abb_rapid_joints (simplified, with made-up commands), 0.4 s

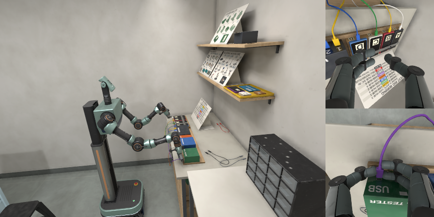R joints 43 4 61 2 -94 -98, 661 -284 853, 17 -4 -98, -10 99 -5, 5, tips 0 -12 129, 12 9 130, -12 11 130. L joints 33 -7 97 -43 -99 -108, 622 334 1017, 40 57 -71, -11 80 59, 18, tips 0 18 145, 12 -17 146, -12 -17 147. Torso joints 701. Base. Camera 512 -1490 1800, 2 94 -35, 100 -5 -8
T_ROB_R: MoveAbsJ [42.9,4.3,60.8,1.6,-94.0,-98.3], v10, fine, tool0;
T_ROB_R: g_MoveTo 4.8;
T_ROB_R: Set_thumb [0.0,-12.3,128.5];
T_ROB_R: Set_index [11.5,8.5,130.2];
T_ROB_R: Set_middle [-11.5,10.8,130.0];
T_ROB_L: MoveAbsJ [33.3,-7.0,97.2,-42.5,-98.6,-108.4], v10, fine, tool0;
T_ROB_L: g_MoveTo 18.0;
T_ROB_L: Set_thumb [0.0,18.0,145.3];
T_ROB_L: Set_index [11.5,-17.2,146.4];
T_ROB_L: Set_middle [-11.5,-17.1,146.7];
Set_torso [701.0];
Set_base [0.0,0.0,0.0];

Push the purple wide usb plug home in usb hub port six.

T_ROB_R: MoveAbsJ [44.8,4.3,57.7,1.5,-92.2,-98.5], v40, fine, tool0;
T_ROB_R: g_MoveTo 0.0;
T_ROB_R: Set_thumb [0.0,-1.8,122.7];
T_ROB_R: Set_index [11.5,0.2,125.7];
T_ROB_R: Set_middle [-11.5,0.7,124.9];
T_ROB_L: MoveAbsJ [33.6,-6.9,96.4,-42.4,-98.4,-108.1], v10, fine, tool0;
T_ROB_L: Set_thumb [0.0,18.3,145.3];
T_ROB_L: Set_index [11.5,-18.1,146.8];
T_ROB_L: Set_middle [-11.5,-17.3,146.6];
Set_base [0.1,0.0,0.0];
